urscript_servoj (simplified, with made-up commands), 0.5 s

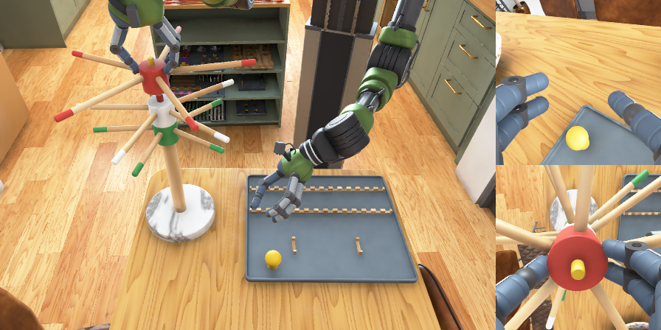R joints -5 68 58 -39 -110 -133, 751 -230 1397, -11 0 -99, -44 90 5, 42, tips 0 -32 145, 12 28 146, -12 28 146. L joints -8 27 70 46 -70 24, 781 19 1119, 84 -32 -44, -51 -76 -41, 52, tips 0 35 146, 12 -34 147, -12 -34 147. Torso joints 816. Base. Camera 1294 176 1762, -67 -26 -69, -36 93 0
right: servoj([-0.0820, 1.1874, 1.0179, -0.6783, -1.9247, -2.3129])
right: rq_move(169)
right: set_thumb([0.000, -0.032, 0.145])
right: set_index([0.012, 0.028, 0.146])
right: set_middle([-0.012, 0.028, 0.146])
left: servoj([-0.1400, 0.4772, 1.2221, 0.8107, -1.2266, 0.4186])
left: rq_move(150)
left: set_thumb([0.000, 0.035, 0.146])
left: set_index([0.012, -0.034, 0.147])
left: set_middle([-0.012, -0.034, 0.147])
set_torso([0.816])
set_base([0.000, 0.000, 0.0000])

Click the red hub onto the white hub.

right: servoj([-0.0822, 1.1873, 1.0202, -0.6789, -1.9264, -2.3142])
right: rq_move(199)
right: set_thumb([0.000, -0.002, 0.136])
right: set_index([0.012, 0.000, 0.135])
right: set_middle([-0.012, 0.001, 0.136])
left: servoj([-0.1867, 0.6004, 0.9550, 0.7067, -0.9402, 1.2747])
left: set_thumb([0.000, 0.035, 0.145])
set_base([0.000, 0.000, -0.0004])
